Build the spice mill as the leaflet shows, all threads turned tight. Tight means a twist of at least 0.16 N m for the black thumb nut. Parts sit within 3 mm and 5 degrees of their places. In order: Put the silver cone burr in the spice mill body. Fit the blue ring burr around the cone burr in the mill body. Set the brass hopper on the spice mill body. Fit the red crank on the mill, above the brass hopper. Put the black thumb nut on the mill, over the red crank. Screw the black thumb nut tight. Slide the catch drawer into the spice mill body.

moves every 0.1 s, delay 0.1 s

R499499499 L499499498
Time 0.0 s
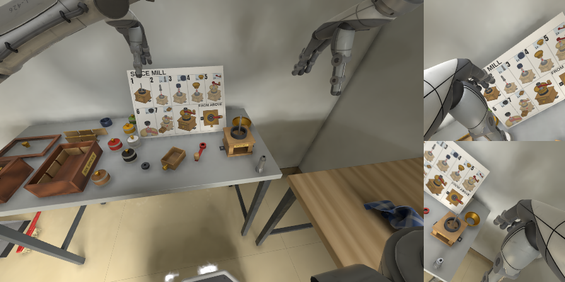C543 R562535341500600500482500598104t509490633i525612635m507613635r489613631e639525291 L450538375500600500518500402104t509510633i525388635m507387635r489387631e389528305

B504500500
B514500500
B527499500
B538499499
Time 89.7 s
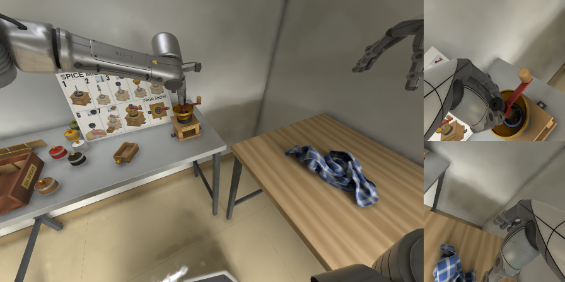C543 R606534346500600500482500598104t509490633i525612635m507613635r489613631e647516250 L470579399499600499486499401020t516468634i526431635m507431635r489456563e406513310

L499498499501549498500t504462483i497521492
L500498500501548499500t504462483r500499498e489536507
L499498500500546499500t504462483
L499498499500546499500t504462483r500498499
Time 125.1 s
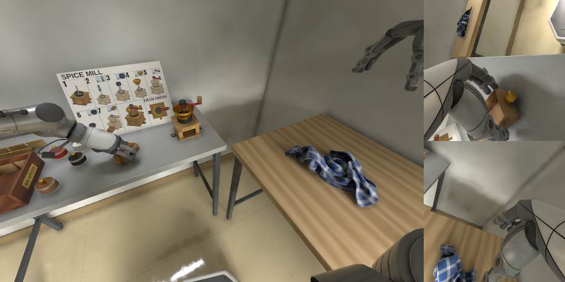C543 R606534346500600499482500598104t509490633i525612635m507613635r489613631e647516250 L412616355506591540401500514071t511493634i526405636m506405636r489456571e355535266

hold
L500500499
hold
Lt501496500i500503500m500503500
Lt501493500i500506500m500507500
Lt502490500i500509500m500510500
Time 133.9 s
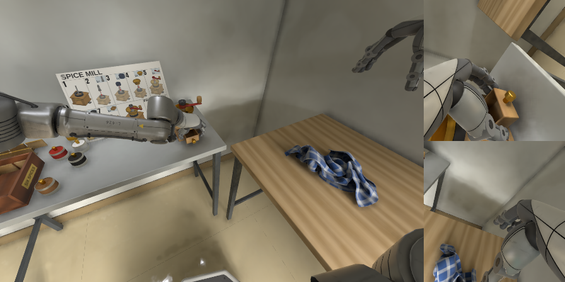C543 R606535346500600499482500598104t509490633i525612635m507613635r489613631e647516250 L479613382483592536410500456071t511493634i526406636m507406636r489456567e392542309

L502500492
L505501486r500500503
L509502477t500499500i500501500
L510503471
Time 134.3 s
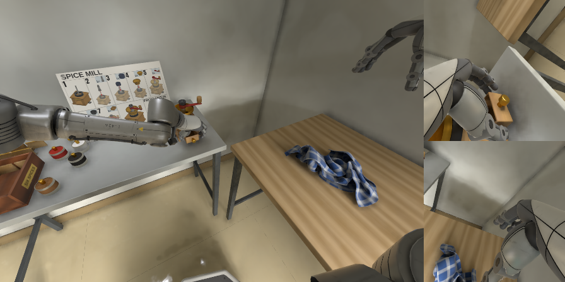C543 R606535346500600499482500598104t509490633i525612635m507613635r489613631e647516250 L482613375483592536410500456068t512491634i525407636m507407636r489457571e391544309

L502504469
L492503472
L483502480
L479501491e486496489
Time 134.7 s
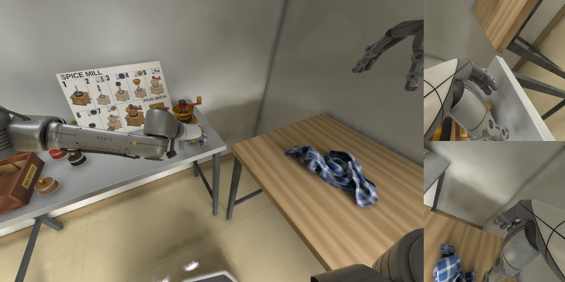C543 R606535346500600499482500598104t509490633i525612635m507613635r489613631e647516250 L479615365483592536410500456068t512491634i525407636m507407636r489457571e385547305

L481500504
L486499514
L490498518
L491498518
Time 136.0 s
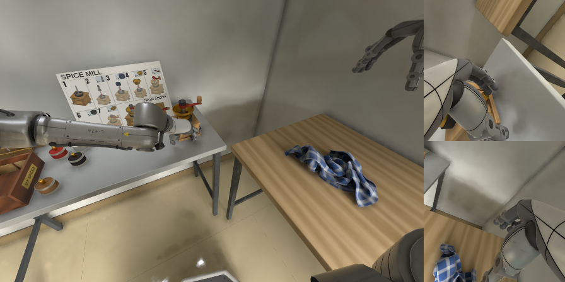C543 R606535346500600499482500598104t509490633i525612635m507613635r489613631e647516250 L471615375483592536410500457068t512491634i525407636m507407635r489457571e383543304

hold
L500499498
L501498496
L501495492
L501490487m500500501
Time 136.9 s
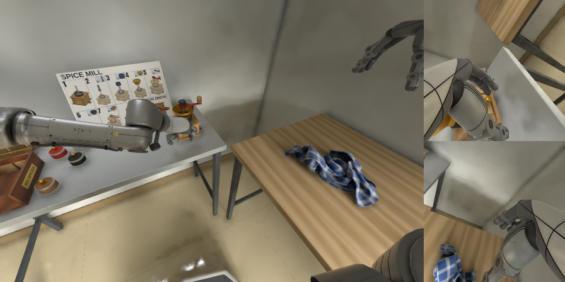C543 R606535346500600499482500598104t509490633i525612635m507613635r489613631e647516250 L468603365483592536410500456067t512491634i525407636m506407636r489457571e378537299

L473467479e481467473
L467469479
L463471480
L462474480
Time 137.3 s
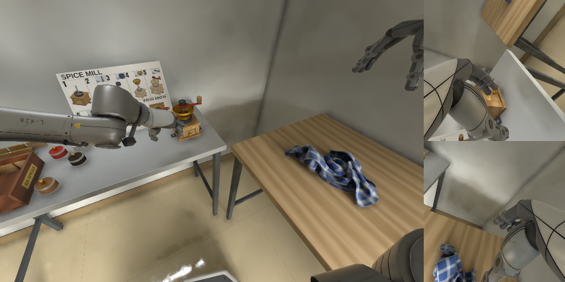C543 R606535346500600499482500598104t509490633i525612635m507613635r489613631e647516250 L456592358483592536410500456067t512491634i525407636m506407636r489457571e368525285

L464476482
L468480485
L476485488
L484490492
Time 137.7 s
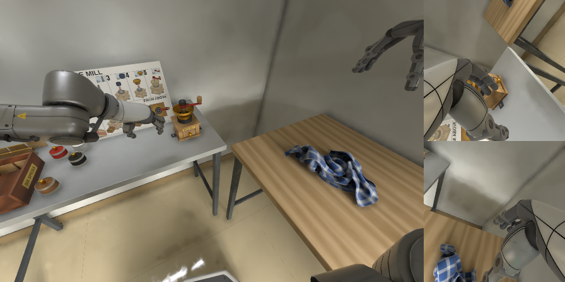C543 R606535346500600500482500598104t509490633i525612635m507613635r489613631e647516251 L443584352483592536410500457067t512491634i525407636m506407636r489457571e361518270

L490494496
L495497498
hold
hold
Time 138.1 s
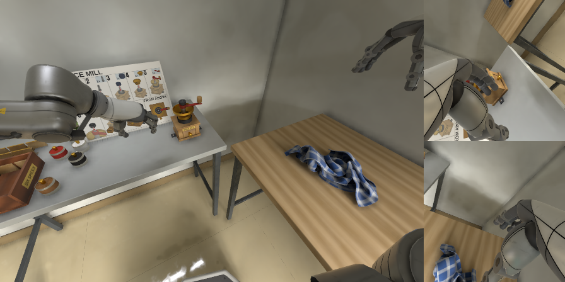C543 R606535346500600499482500598104t509490633i525612635m507613635r489613631e647516250 L441582351483592536410500456067t512491634i525407636m506407636r489457571e361517267

hold
hold
hold
hold
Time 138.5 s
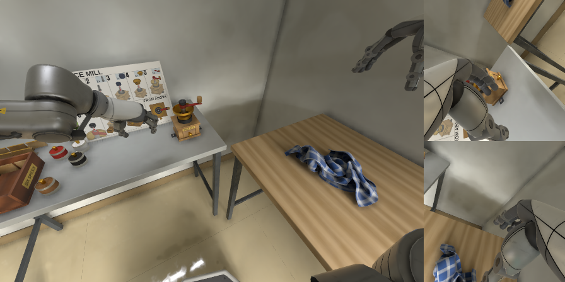C543 R606535346500600499482500598104t509490633i525612635m507613635r489613631e647516250 L441582351483592536410500456067t512491634i525407636m506407636r489457571e361517268

hold
hold
hold
hold
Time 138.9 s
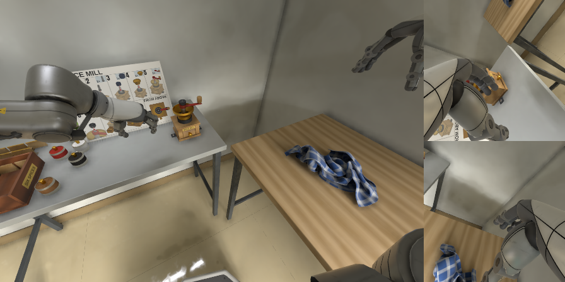C543 R606535346500600499482500598104t509490633i525612635m507613635r489613631e647516250 L441582351483592536410500456067t512491634i525407636m506407636r489457571e361517268

done
